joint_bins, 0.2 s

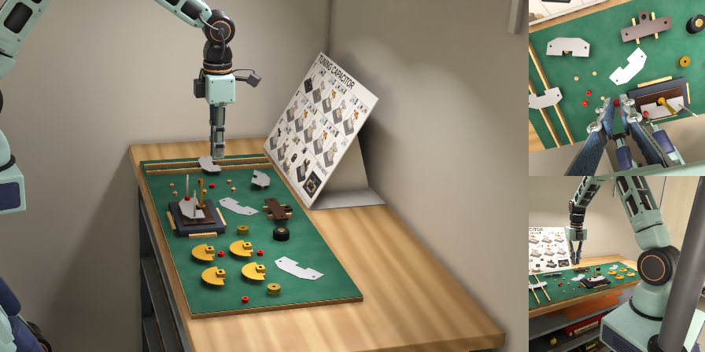R joints 0 30 -12 96 8 54 -2, 539 -80 141, 1 0 -100, -22 -97 -1, 12. Torso joints 377. Base. Camera -244 -1776 851, 44 81 -38, 89 -46 3

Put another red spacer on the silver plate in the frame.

139 115 125 142 127 127 114 18 128 128 128 128
